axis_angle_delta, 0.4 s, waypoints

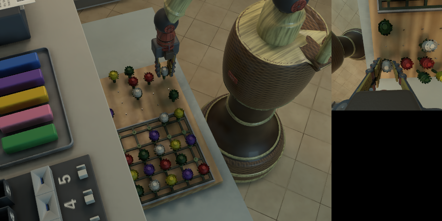R 468 -114 82, 0 0 -100, 98 -18 0, 33. Camera 941 637 1272, -28 -43 -86, -86 51 2

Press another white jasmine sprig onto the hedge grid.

position: 0.9 3.9 6.6; rotation: 0.36 0.93 0.07 0.1; gripper: 2.5
